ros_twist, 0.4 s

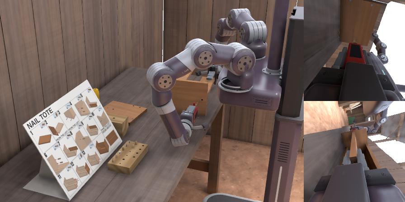R 271 -298 845, -6 100 0, 0 0 100, 20. L 251 104 847, 7 -100 -2, -1 -2 100, 46. Base. Camera -169 1684 1663, 32 -85 -42, -93 -36 0

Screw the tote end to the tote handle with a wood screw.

right_twist: {linear: {x: 0.000, y: 0.000, z: 0.000}, angular: {x: 0.00, y: 0.00, z: 0.00}}
right_gripper: {position: 0.000}
left_twist: {linear: {x: 0.002, y: -0.029, z: 0.002}, angular: {x: 0.00, y: 0.00, z: 0.00}}
left_gripper: {position: 0.036}
cmd_vel: {linear: {x: 0.000, y: 0.000}, angular: {z: 0.000}}
